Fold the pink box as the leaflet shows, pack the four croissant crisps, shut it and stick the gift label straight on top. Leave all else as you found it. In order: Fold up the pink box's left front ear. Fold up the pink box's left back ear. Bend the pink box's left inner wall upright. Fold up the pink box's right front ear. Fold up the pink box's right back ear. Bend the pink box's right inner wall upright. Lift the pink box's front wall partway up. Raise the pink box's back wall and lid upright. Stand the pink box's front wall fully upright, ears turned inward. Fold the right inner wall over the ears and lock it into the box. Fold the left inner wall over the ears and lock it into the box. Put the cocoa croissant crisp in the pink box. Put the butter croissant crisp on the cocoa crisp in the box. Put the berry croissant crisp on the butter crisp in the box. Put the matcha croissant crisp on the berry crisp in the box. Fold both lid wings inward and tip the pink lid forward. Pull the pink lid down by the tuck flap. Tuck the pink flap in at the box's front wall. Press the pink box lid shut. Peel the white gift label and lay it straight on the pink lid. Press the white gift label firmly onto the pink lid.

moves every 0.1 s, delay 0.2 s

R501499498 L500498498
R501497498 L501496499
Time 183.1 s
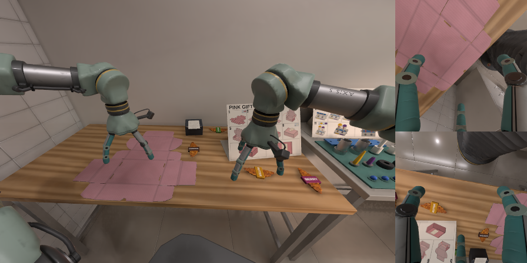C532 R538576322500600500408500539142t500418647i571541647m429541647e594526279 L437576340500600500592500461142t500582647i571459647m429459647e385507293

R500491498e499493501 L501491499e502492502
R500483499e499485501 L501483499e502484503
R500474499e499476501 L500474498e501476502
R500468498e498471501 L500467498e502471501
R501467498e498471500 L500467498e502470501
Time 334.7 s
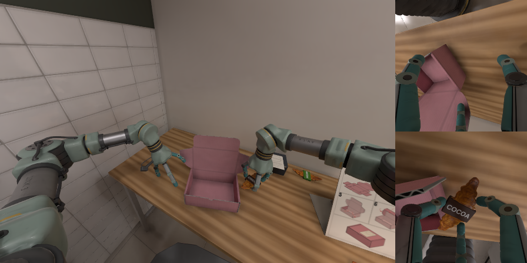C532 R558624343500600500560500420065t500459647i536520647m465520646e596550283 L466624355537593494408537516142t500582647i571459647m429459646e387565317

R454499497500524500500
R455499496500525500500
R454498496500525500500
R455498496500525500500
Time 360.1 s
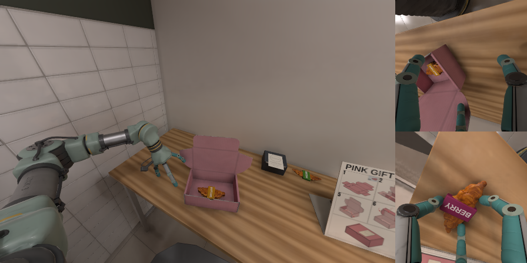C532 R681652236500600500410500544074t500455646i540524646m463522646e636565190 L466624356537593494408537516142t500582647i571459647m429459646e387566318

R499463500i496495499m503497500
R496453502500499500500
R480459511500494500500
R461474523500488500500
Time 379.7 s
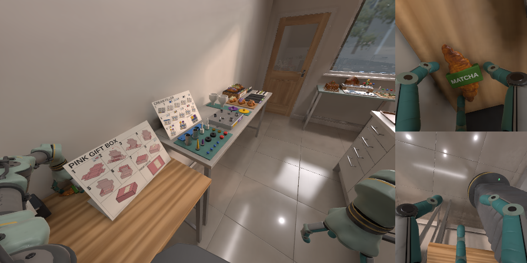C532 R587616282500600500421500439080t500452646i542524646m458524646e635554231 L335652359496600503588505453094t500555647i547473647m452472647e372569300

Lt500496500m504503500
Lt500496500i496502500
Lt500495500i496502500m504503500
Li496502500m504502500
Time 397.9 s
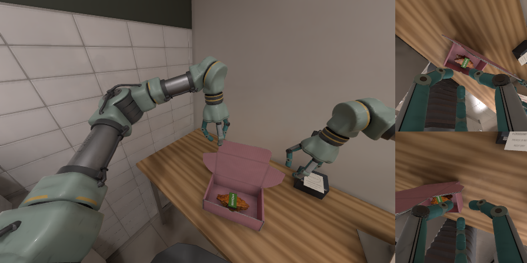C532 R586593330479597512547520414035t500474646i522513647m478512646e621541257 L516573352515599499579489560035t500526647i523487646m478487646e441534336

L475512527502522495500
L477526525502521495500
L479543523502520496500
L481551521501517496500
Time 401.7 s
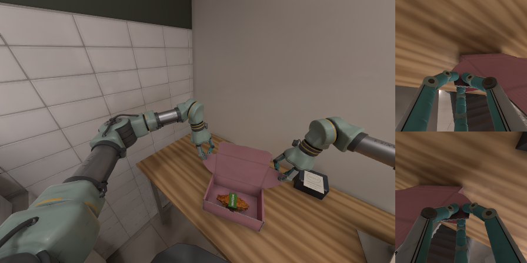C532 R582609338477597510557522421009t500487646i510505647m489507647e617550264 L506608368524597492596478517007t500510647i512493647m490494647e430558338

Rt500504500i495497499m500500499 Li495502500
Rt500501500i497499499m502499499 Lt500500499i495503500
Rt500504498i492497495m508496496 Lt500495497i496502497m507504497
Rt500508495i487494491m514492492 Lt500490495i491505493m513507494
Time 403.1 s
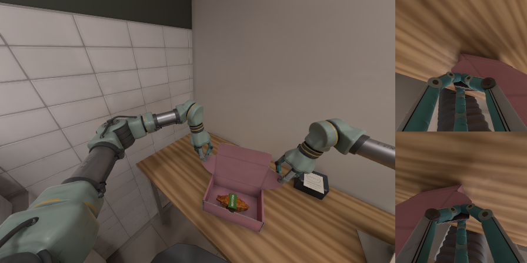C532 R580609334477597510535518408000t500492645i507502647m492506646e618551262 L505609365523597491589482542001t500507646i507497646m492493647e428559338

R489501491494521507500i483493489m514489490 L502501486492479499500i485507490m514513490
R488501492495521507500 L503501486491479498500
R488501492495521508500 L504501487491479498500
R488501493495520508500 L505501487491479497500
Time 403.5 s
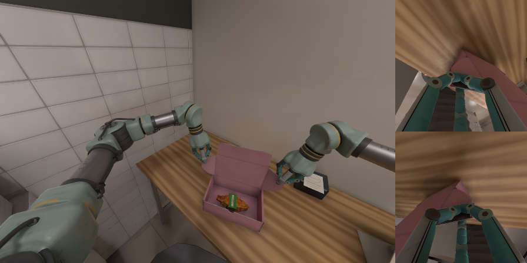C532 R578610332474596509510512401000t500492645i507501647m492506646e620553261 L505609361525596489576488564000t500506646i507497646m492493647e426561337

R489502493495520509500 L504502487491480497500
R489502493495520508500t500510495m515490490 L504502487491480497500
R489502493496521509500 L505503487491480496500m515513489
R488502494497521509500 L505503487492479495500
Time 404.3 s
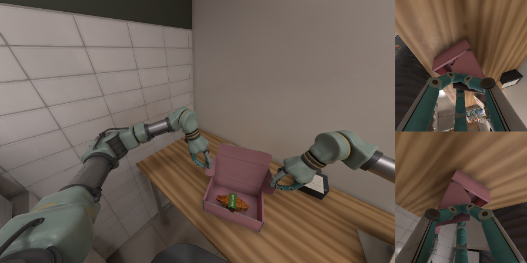C532 R571610328463591516461501408001t500492645i507501646m490507647e624560255 L507610354539591487536499593001t500506646i507497646m490492648e420570335

R487504495502520510500 L507504488494480491500
R487504495502520511500 L507504488495480491500
R487505495503519512500 L507506487495481490500
R487507494504518512500 L506507487495483488500
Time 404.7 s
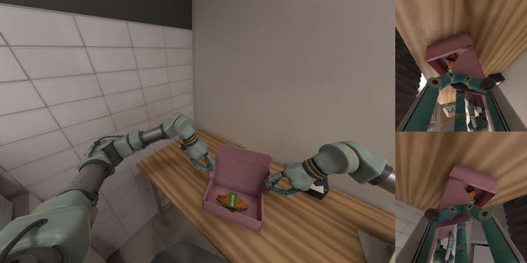C532 R567611327459587528440498420002t500492645i506501646m489507648e627566250 L509611350549587491512503599001t500505645i506497645m489491649e415577332

R487510491504513511500 L503511485496487489500
R488514487504508509500m519488488 L500514483497492490500
R489518484505503507500 L497518482499496492500
R491521483506500504500 L496521482501499493500
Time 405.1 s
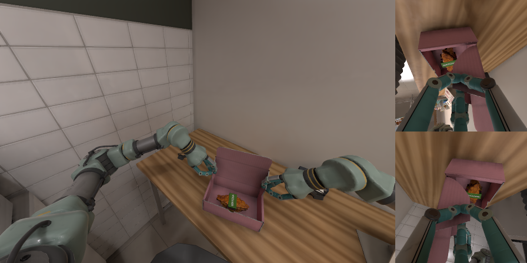C532 R564613326456580541425493434002t500492645i506501646m488508649e629573244 L511612347560580499492508599002t500505645i506496645m489491649e410584328

R492524483507499501500 L495523483504501494500
R492525484508498499500 L495525483507502495500
R493526485508497497500 L495526485509504497500
R495526487508495496500 L495526487509505498500
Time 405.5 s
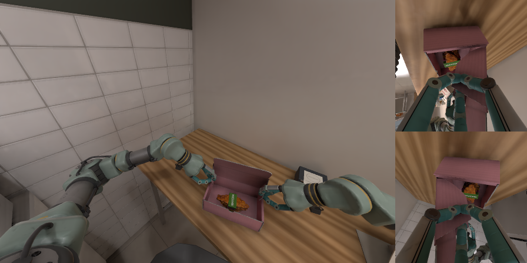C532 R561619321454575548423493436003t500492645i505501646m488509649e630580237 L509618342566575502489507599002t500505645i506496645m488490649e404591323

R499524489506492492500 L494524491510508502500
R501521490504491490500 L493520494509509504500
R501514494502493492500 L495513497507508505500
hold
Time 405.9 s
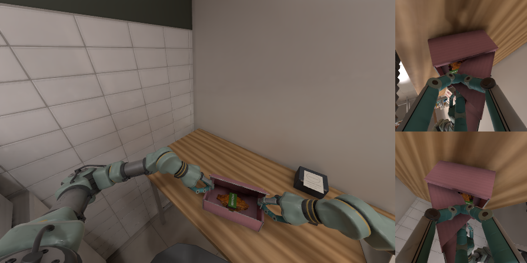C532 R560626317455572552425501434003t500492645i505501646m488509649e630585232 L508626338569573507492499600002t500505645i506496645m488491649e400595317

R500502498500498499500 Lt500492496i489507494m517513489
Lt500493497i491506495m516512490
Lt500494497m515511490
Lt500492496i490506494m516512489
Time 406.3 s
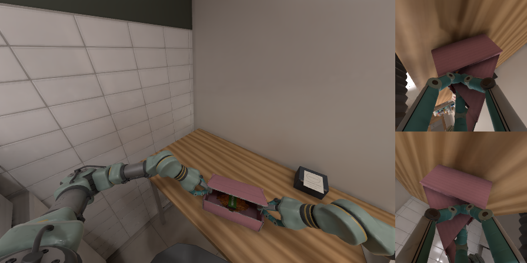C532 R560631315458575551430510429003t500492645i505501646m488509649e630585231 L506631337566575507500490600002t500505645i506496645m488491649e399595317

Rt500507496i488495493m516489490 Lt500494497i492505495m514511490
Rt500506498i490496495m513490492 Lt500504499i501500498m506506494
Rt500504498i492497496m512491493 Lt500514501i511494501m496500497
Ri493498497m511492494 Lt500517501i514492501m492497497
Rt500503498i494498497m510493494 Lt500517502i513492502m492496498
Rt500503499m509494495 Lt500508501i509494501m493497500
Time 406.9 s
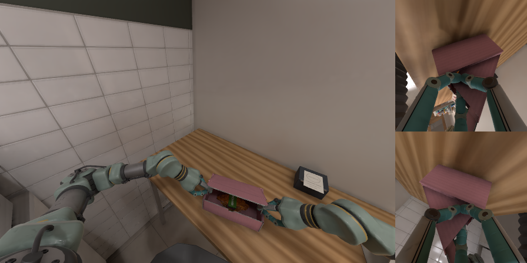C532 R560631315458575551431510429003t500491646i505501646m488508649e630585231 L506631337565575507500491600004t500507645i507496645m488492648e399595317

Ri495499498 Lt500502501i504498501m497499501
Rt500503499 Lt500499500i503498501
Rt500502499m509495495
Lm501500500
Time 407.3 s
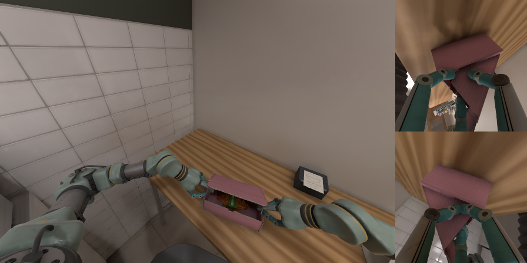C532 R560631315458575551431509428004t500491646i506501646m487508649e630585231 L506630337566575507500491600031t500525647i519489646m480488646e399595317

Rm508495495 L499499498500500499500i503498502
Ri495500498 L498498498500501499500
L497497497499502497500
L496495496498503496500i503497502
L495494495498503495500i503498501
Rm508495496 L494492494497503494500i501499500
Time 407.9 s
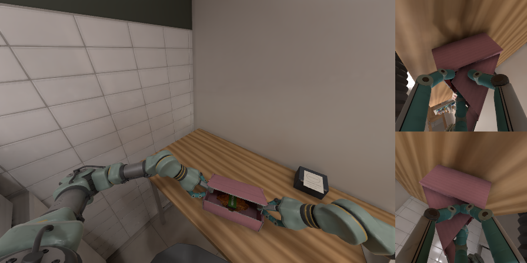C532 R560631315458575551431509428004t500491646i506501646m487508649e630585231 L506630337567574506501491600030t500523647i520489647m480488647e399595317

L492490494497503493500i499501499
L489489495497504493500
L483484496497503493500i498501499
L474476497498503495500
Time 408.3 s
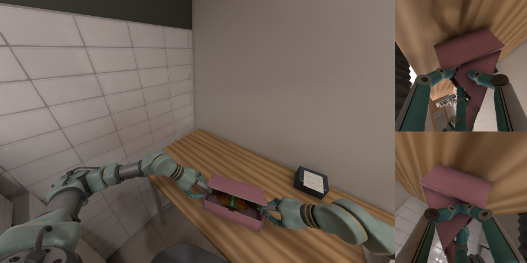C532 R560631315458575551431509428004t500491646i506501646m487508649e630585231 L504628335571570501504494600032t500523647i522487647m480488647e395594314

L476463497498502498500
L489449495499503504500
L505438493499504508500
L515433491499505510500
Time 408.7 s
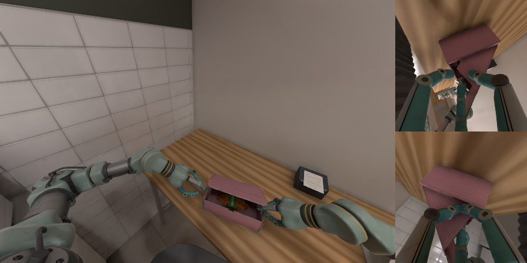C532 R560631315458575551431509428004t500491646i506501646m487508649e630585231 L497621334575566497507497600031t500523647i520488647m480488647e387589311

L519439489499505512500
Ri496499498 L522451487499506514500
L526468485498507517500
L530482484498508519500
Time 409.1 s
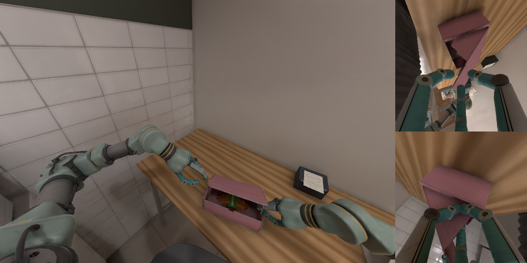C532 R560631315458575551431509428004t500491646i506501646m487508649e630585231 L500601332568573492512499599030t500523647i520488646m480488647e394580320

L533492483498508521500
L534497482498508522500
L534498482498508522500
L533498482498509522500
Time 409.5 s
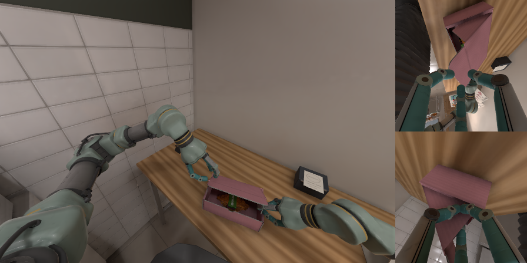C532 R560631315458575551431509428004t500491646i506501646m487508649e630585231 L508593327551585486520504598030t500523647i520488646m480488647e414570333

L533498481499509522500
L533498481499509522500
L533499481499508522500
L533500482498508522500
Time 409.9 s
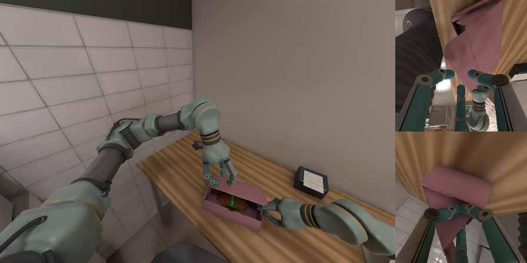C532 R560631315458575551431509428005t500491646i506501646m487508649e630585231 L519593321526595480528513595030t500523647i520488646m480488647e438559339

L533506482498508522500
L533513482498509522500
L527516485499507517500
L516511490499505510500
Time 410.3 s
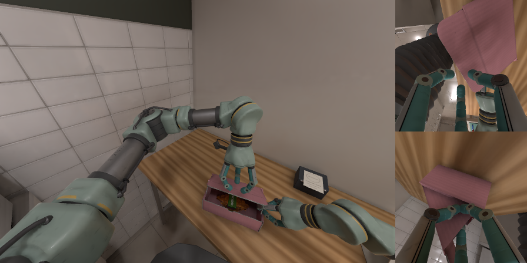C532 R560631315458575551431509428005t500490646i506501646m487508649e630585231 L529594315498597477532523592030t500523647i520488646m480488647e462549338

L505504495500502504500
L499500499
hold
hold
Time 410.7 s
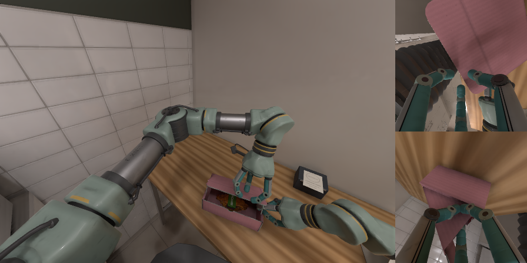C532 R560631315457575551431509428005t500490646i506501646m487508649e629585232 L536598311481595476534529589030t500523647i520488646m480488647e477546334

hold
Rt500505498i492498496m512493494 L498503497
Rt500514492i481491487m524486484 L497507495499500500500
Rt500524484i469485473m535479470 L496509494
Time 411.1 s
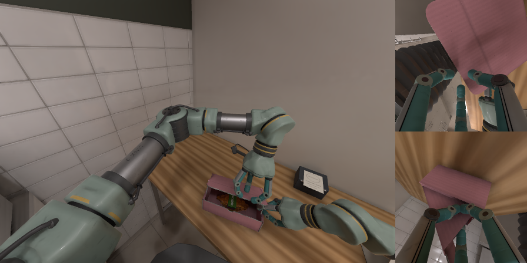C532 R560631315457575551431509428005t500491646i506501646m487508649e630585231 L536598311481595477535529589030t500523647i520488646m480488647e478546334

Rt500528480i465482466m539477463 L497507495
Rt500518487i475488478m530483475 L498504497
Rt500499497i496500494m510495491
Rt500486502i512510501m494505499
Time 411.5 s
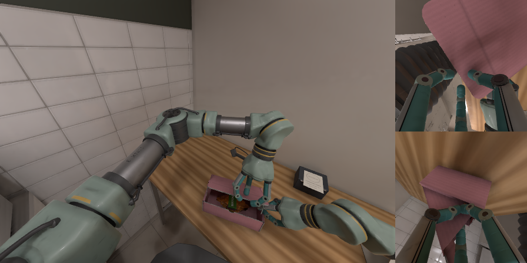C532 R560631315458575551431509428001t500493645i505501646m488506648e630585231 L535601309481595476535530589030t500523647i520488646m480488647e477548334

Rt500485503i514511502m491507500 L498499499i500501500
Ri514512504m490507501
Ri510508502m494504501
Rt500498500i509507502m498501500
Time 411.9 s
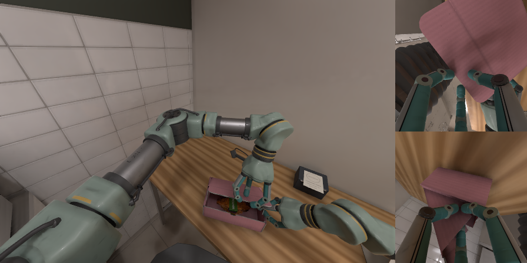C532 R560631315458575551431509428010t500486645i510503644m487507646e630585231 L535601309481595476535530589031t500523647i520488646m480488647e477549334

R498500499i509507503
Ri509508503m501499500
Li501501501
R496500497500500501500i509508504
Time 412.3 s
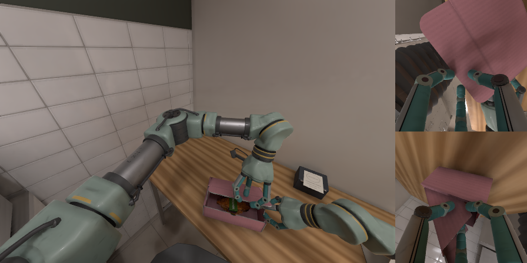C532 R560631315457575551431509428028t500477647i517509645m479512647e630585231 L535601309481595476535530589030t500523647i520488646m480488647e477549334

R495499495500500502500i509508504
R495498493500500503500i510509504 Li501502500
R496496493501499504500 Li500502500
R498495491502498506500
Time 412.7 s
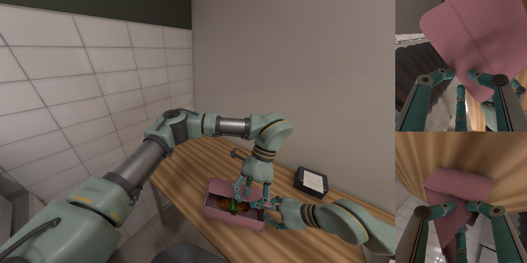C532 R560630315457574551431509428029t500477647i519510645m480511647e630585231 L535601309481595476534530589031t500523647i520488647m480488647e477549334

R499493490502497507500i507507503 Li500502499
R501491488503496508500
R504487487503496508500i504504502e507492481 Li500502499
R512480483503497506500i499499500
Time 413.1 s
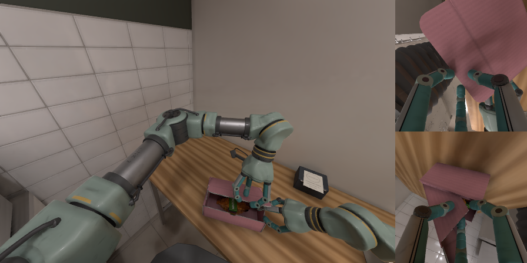C532 R559629313452571551432506427033t500476647i523515647m480511647e631585227 L535601309481595476534530589031t500523647i520488647m480488647e477549334

R520474482502497504500t500496500i498497498m496502500
R525476498502493500500t500487500i505500498m489507500
R526482520503488496500t500480500i513506498m482511500
R526489539503484493500t500482500i514507499m483510500
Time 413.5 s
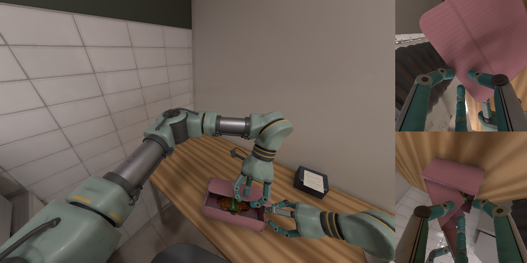C532 R563623307445566551434503425036t500476647i526517649m480512647e634580219 L535601309481595476534530589031t500523647i520488646m480488647e477549334

R526492546504482492500 Li499501500
R526492547504482492500
R525492545505482492500
R523492545505482492500
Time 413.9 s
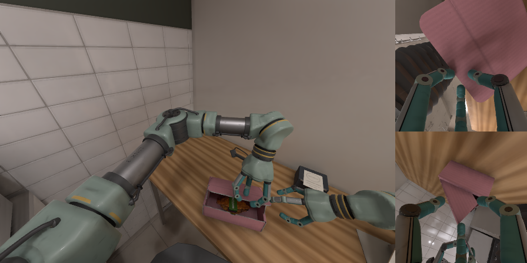C532 R572618317441567545447509416072t500456647i538522647m462522647e633577225 L535601309481595476534530589031t500523647i520488646m480488647e477549334

R517494544505482492500
R497498541504484492500
R476504538504485493500
R459509534503486493500 Li499502500
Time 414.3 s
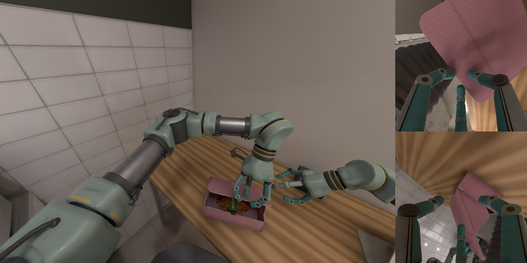C532 R580617330438570536464516408075t500454647i540523647m460523647e629575241 L535601309481595476534530589030t500523647i520488647m480488647e477548334

R454510534504486493500
R453510533503487493500
R453510534504487493500
R453510534504487494500
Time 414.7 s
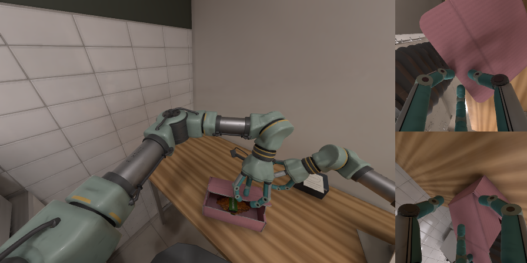C532 R573618342438573528483522404076t500454647i540523647m460523647e620574258 L535601309481595476534530589030t500523647i520488647m480488647e477548334

R453512531503487494500
R456516520502491496500
R461520507501495497500
R473518495
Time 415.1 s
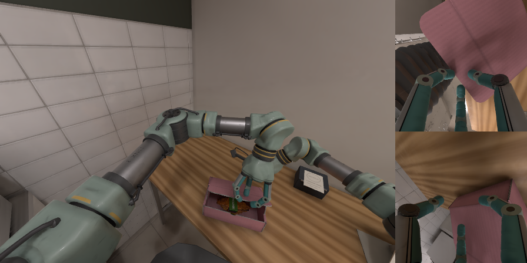C532 R556623355440577520502527404076t500454647i540523647m460523647e606574274 L535601309481595476534530589030t500523647i520488647m480488647e477548334

R484512489
R493505489
Li501502500
hold
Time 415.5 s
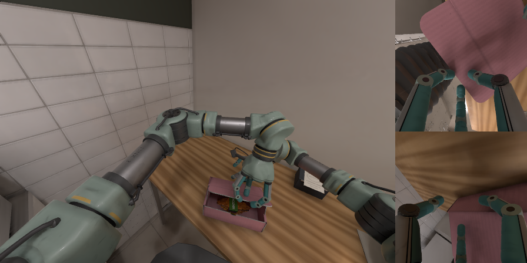C532 R545629356441579518507528404076t500454647i540523647m460523647e600577278 L535600309481595476534530589030t500523647i519488647m480488647e477548334

hold
hold
R498499498500498500500 L501512486505495498500
R496499496500496500500 L502525474511491496500
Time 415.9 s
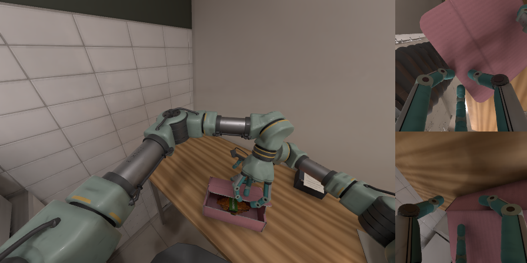C532 R545630355441579518507528404076t500454647i540523647m460523647e601577277 L535601309481595476534530589030t500523647i520489647m480488647e477548334

R494499495500494500500 L501535467516491494500
R494498494500494500500 L498537470519495493500
R494498494500494500500 L496536476520499493500t500499500i499500500
R495498494501494500500 L494536480521501493500i499499500
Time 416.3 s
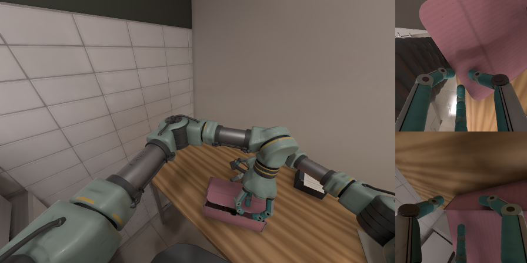C532 R544630354440579516511528404076t500454647i540523647m460523647e600577277 L536607303485598484529520594031t500524647i521490647m480488647e478554334

L495536484522502494500e516517493
L495536487522502494500i500499500e518515492
L496537489522502494500
L496536490522502493500e526505487
